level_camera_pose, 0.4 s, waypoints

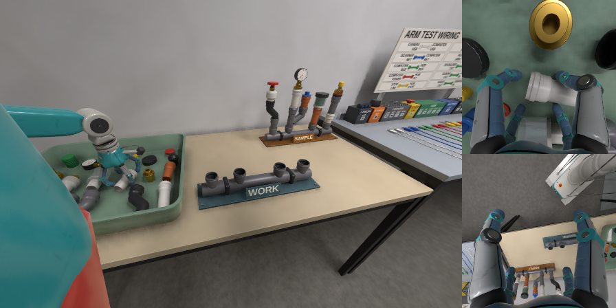R 352 -70 144, 0 100 0, -73 0 68, 126, tips 0 -73 123, 72 0 123, 0 72 123, -72 0 123. L -384 373 423, -2 100 9, 81 7 -58, 72, tips 0 43 123, 43 0 123, 0 -43 123, -42 0 123. Base. Head 43 33. Camera 397, 0 55 84, 100 0 0
R588482286500600500427500568126t500500500i500500500m500500500r500500500 L404593356498600509581507442072t500500500i500500500m500500500r500500500 B500500500 E500500

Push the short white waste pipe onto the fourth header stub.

L407591354501600508563505423072t500499500m500501500
